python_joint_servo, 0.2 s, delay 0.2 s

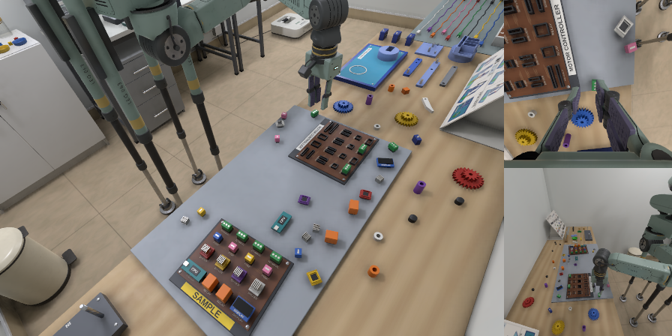R joints -83 101 86 114 79 89 71, 632 190 76, 0 0 -100, -98 22 -1, 26. Torso joints 614. Base. Camera 931 -441 570, -47 47 -75, 78 61 -10
arm.servo_j([-1.447, 1.757, 1.506, 1.985, 1.375, 1.549, 1.245])
arm.gripper.move(0.026)
torso.move(0.614)
base.move(0.000, 0.000, 0.000)

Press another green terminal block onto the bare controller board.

arm.servo_j([-1.483, 1.743, 1.523, 2.018, 1.392, 1.541, 1.264])
